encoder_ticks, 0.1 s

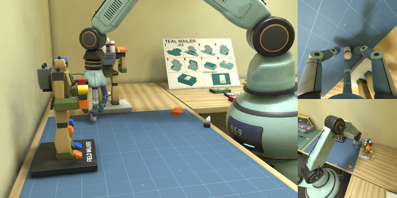R joints 35 40 91 6 38 61, 431 -336 818, 3 -6 -100, -18 -98 6, 40, tips 0 -28 147, 25 14 147, -24 14 147. Torso joints 236. Base. Camera 719 646 1099, -45 -86 -23, -89 46 0
2449,2502,3083,2111,2483,2744,40,0,-28,147,25,14,147,-24,14,147,236,0,0,2048

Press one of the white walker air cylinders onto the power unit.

2449,2502,3082,2111,2483,2744,30,0,-23,147,21,11,147,-19,11,147,236,0,0,2048
